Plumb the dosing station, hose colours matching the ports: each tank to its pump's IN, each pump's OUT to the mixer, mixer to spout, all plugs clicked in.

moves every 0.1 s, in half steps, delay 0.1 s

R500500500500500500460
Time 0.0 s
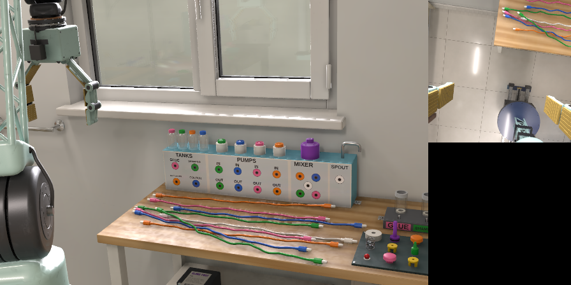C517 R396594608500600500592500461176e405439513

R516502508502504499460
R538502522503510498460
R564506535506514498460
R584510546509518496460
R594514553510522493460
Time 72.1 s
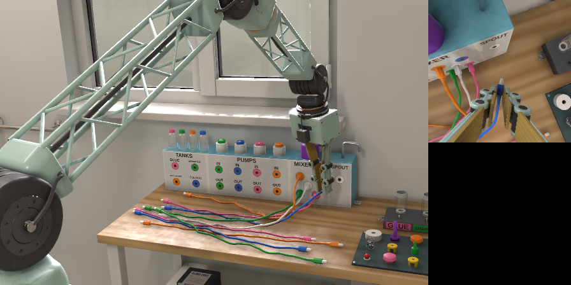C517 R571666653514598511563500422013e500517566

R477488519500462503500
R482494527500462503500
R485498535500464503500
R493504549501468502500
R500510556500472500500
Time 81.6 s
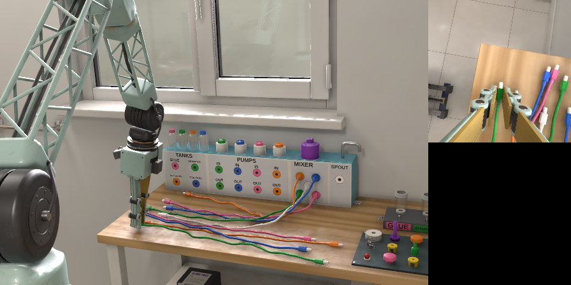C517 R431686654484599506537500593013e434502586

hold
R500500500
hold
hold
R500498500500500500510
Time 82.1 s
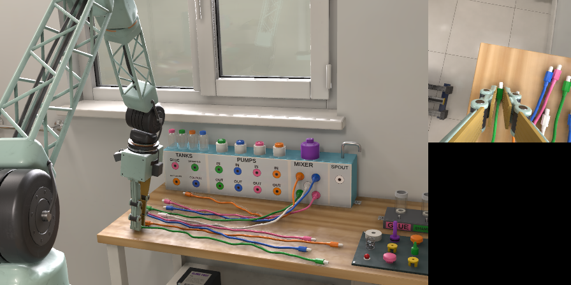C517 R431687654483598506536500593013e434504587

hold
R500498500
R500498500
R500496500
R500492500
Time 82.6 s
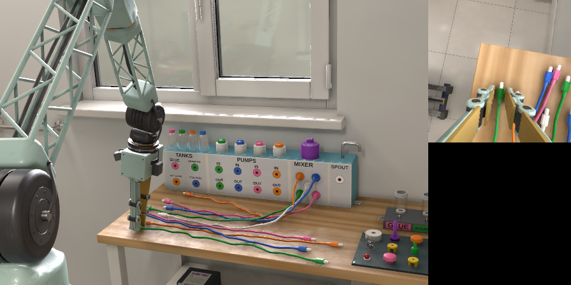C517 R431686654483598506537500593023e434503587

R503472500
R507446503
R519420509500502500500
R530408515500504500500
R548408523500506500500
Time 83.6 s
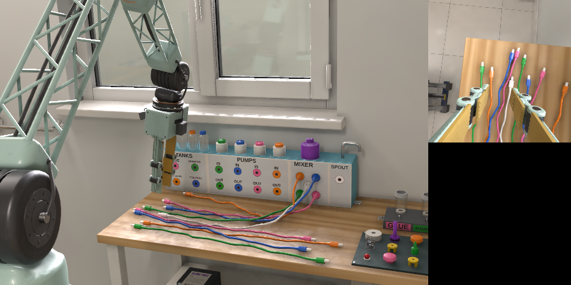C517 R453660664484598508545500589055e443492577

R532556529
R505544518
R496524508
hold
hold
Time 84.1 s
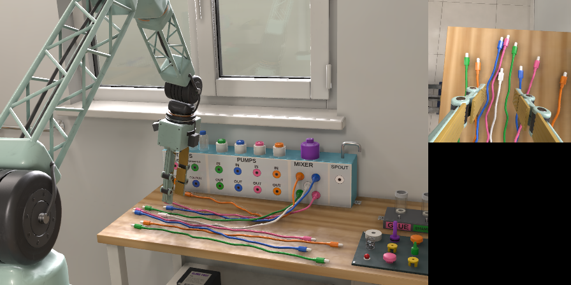C517 R459671670484598508548501588060e449503583

hold
hold
hold
R480510514500500500460
R462520529500500500460
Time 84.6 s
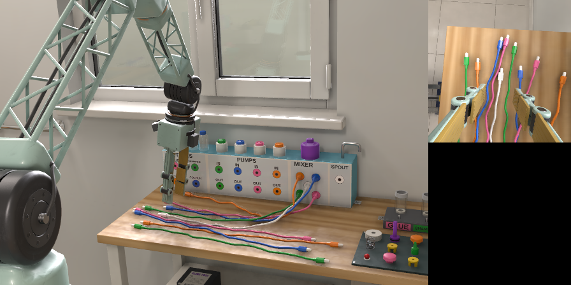C517 R458671670484598509548500588060e449503583

R444534542499500498460
R437542547500500497460
R441552542502500499460
R456554528503500500471
R477544516
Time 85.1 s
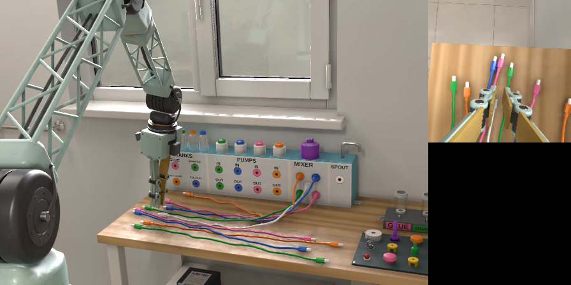C517 R443682681485599507548501588007e440514592

R487534506503500500522
R495518496
R496506491
R498498487
R501504484
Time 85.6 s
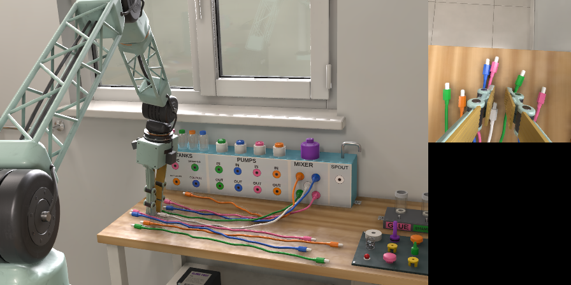C517 R441687681485599508548500588022e438518594

R516502481
R532502480
R541500478
R543500477
R533500481
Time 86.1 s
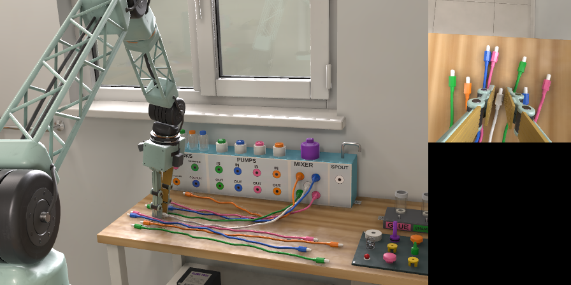C517 R447688675485598509548500588022e442516592

R522500487
R511500495
R504500499
hold
hold
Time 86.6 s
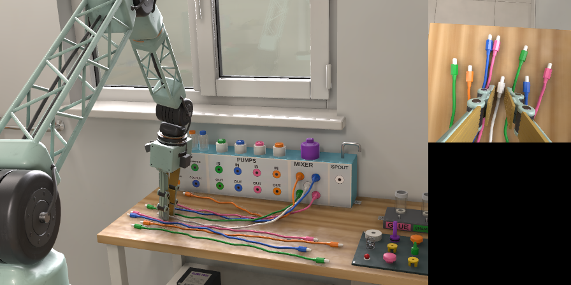C517 R452688673485598508548500588022e446515591

R495500503500508500500
R491500504500512500500
R492500503500508500500
R498500501500504500500
hold
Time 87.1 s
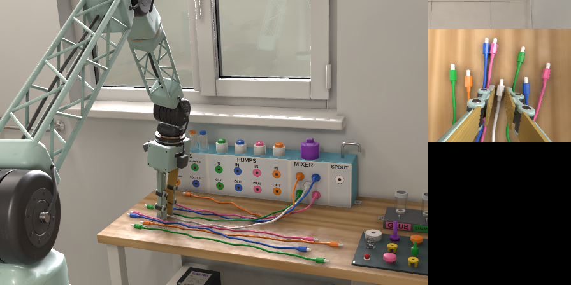C517 R450688674485598509553500585022e445515591

hold
R500500500500500500478
hold
hold
hold
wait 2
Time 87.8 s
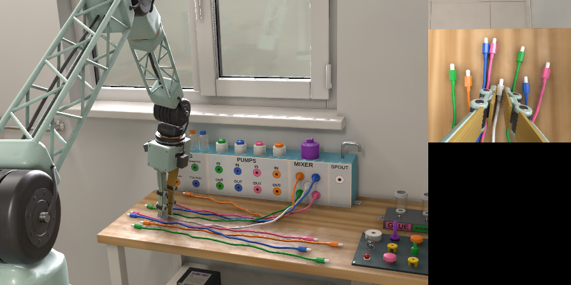C517 R450688674485598509554500584014e445515591

R500496500
R503474500
R506446498500504500500
R518420495500510500500
R533408494498518501500
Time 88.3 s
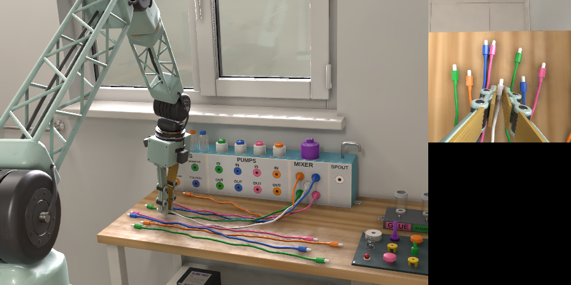C517 R451682674485598510555500584013e444510589

R550410491498524501500
R566424490497528500500
R581438489497530500500
R591448490498532501500
R597460488498530501500
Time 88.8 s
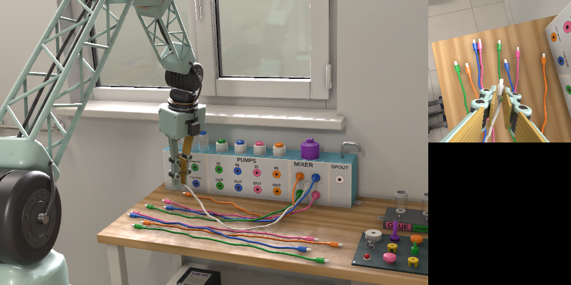C517 R466660671488598513573500569013e450496578

R598470487499528498500
R601478487500528497500
R604482488500526497500
R606486487499524498500
R604492488499524498500
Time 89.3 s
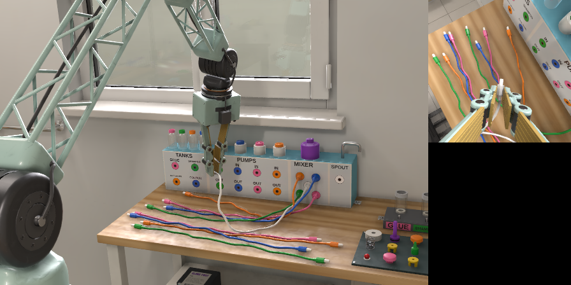C517 R494651668491598516589501546013e464493571

R604494491500524497500
R604496488500524497500
R604500488500524497500
R605502489500524497500
R605502489502524496500
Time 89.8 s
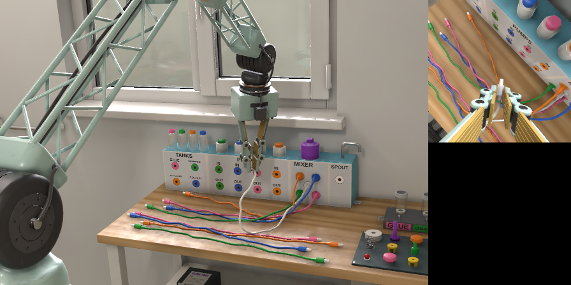C517 R523650664494598516597502525013e479498567

R604504488502526496500
R604508488500526497500
R605510489500526497500
R605514489500530497500
R602520489502532496500
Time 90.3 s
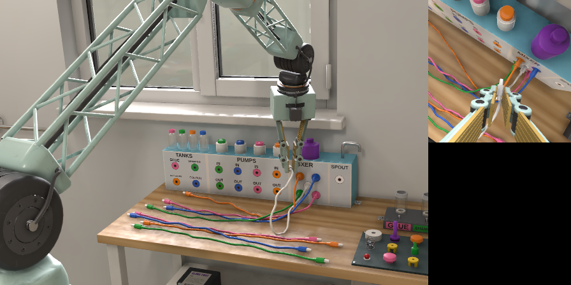C517 R552651661498599517600502501013e494507564

R597526492502534496500
R591532497502534496500
R581544504501534494500
R568550513501530494500
R542546522502520496500
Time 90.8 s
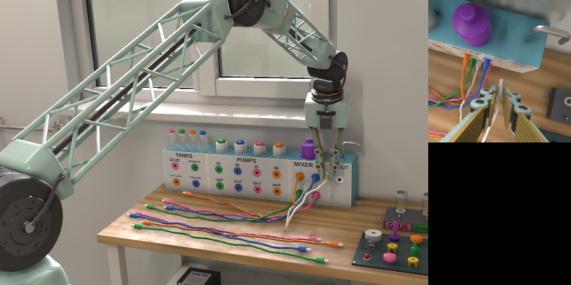C517 R578658659503599516595502469013e507523564

R522536521502510496500
R508518514
hold
hold
hold
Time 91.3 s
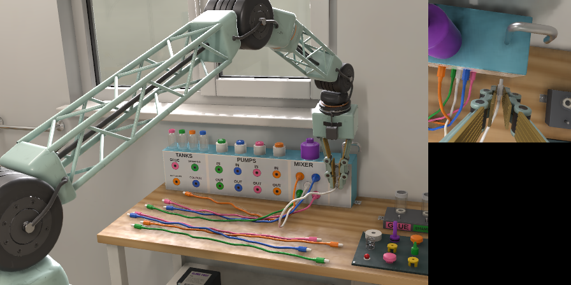C517 R584666663507598516592500460013e510533567

hold
hold
hold
R503500508
R506498515
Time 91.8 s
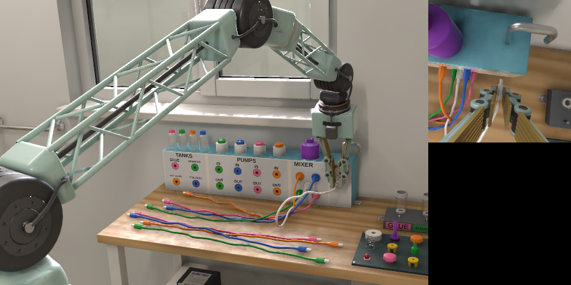C517 R584666663507598517592500460013e509533567

R507500520
R508500521
R511500522
R510500525503500498500
R511498526
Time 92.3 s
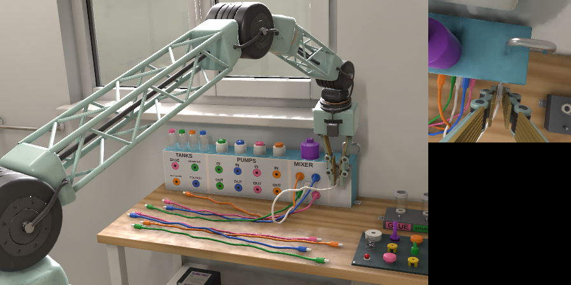C517 R586666667506599515592501460013e510540569

R514498530
R513496525
hold
R512496524
R511496522
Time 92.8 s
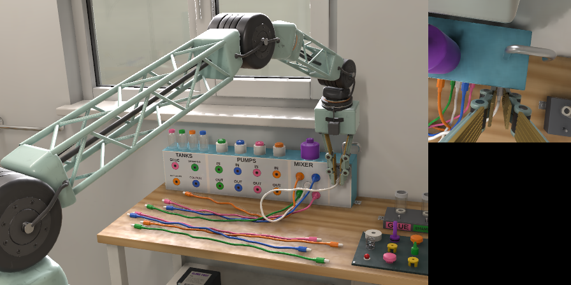C517 R587666668505599514592501461013e511545571

R504498509
R499502496
R498502494
hold
R498500497497500502500
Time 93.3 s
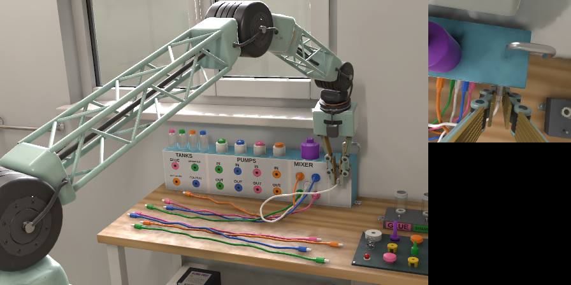C517 R586666668508598518592500460013e510538569

hold
R498500497498500501510
hold
R498498497
R500496500
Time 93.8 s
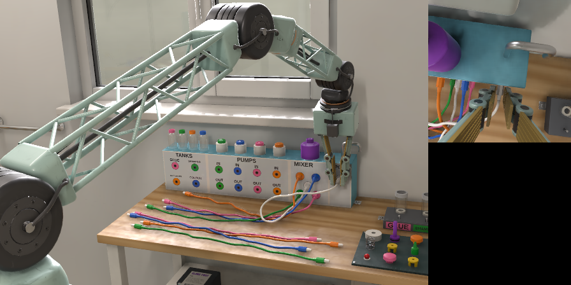C517 R586666668507598517592500460023e510539569

hold
R500498500
R497494500
R493474493500498500500
R482456488502494499500
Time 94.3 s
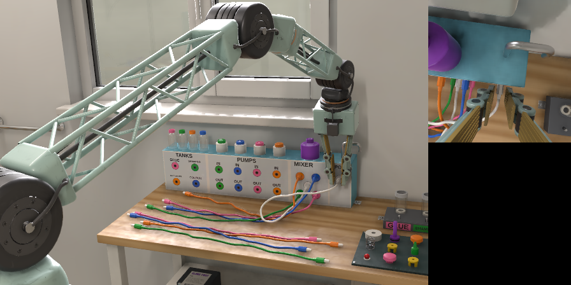C517 R586665667507598516592500460023e510539569

R461446493500482497500
R436452503498472497500
R418468519495466496500
R409482527495466496537
R405494533498468497500
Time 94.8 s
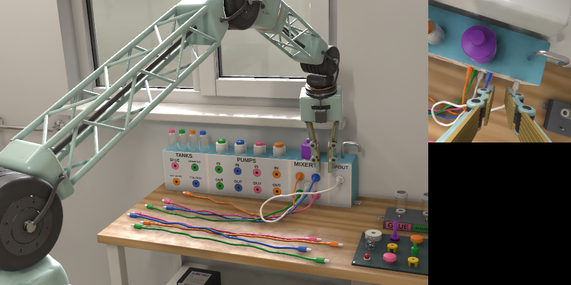C517 R573653668507598518598497479023e501522568

R404496534498470497500
R402496535499472498500
R402500538499474498500
R404500534499476498500
R405502535500476500500
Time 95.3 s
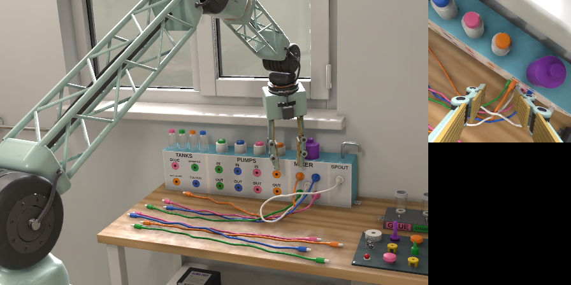C517 R546652677506598519599492507060e486513573

R403502536500476500500
R402502535502476499500
R403502536500476497500
R404506534500476497500
R403510536502474499500
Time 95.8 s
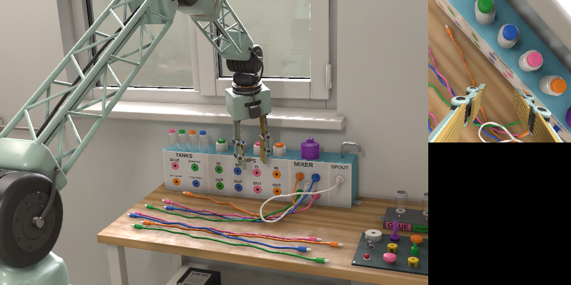C517 R520653687505598520595489529060e472510579

R405510535502474499500
R405516535502472499500
R405520535502470499500
R408528536502468499500
R412536535503468498500
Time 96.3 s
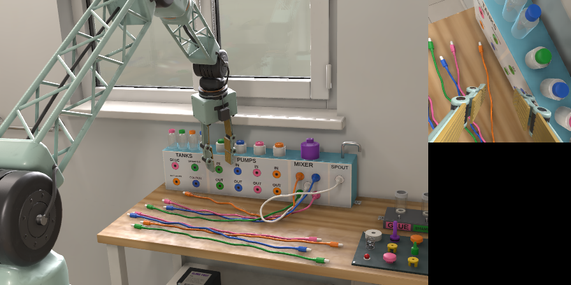C517 R493657697503598522584486553060e458511585

R424544531504470499500
R436550528504472499500
R457546523503482500500
R476534515503490500500
R492518506
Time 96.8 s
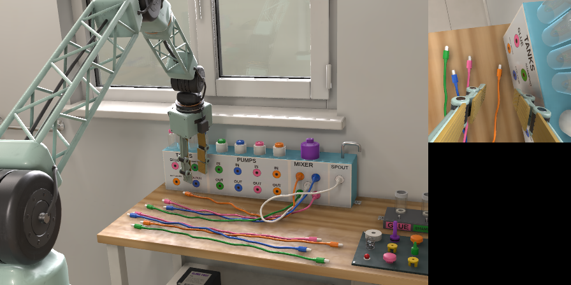C517 R474668705499597523567483572060e449519592

hold
hold
hold
R494512509496500498460
R487526519493500493460
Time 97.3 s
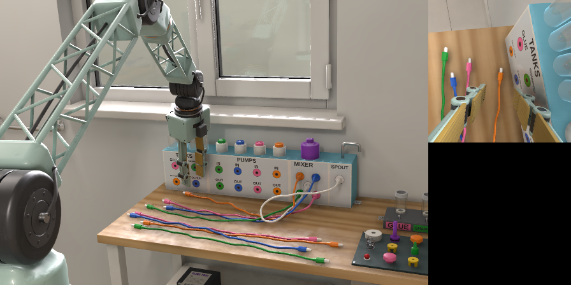C517 R473671706499597524566483573060e449520593

R480544527489500491460
R481552525490500490462
R489552522493500490500
R492546516
R495532511500500497500
